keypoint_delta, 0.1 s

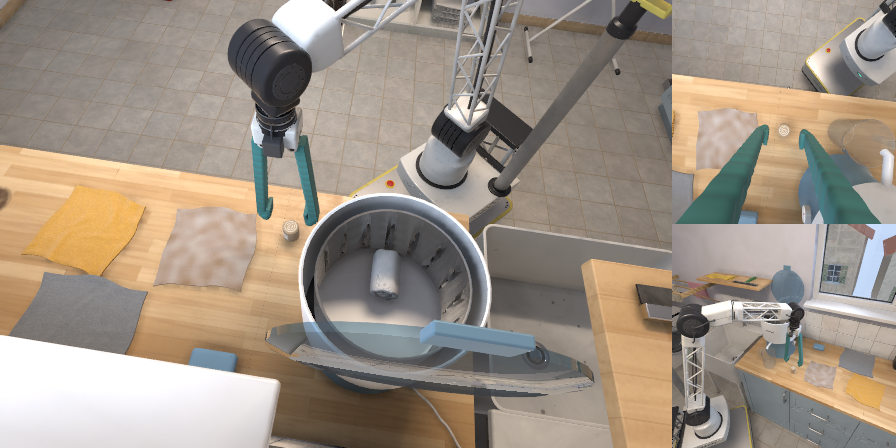R -72 781 454, 1 100 0, 99 -1 -14, 80. Camera 913, 5 88 47, 100 -5 0

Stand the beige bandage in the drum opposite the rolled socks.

R501523501499499499499500499
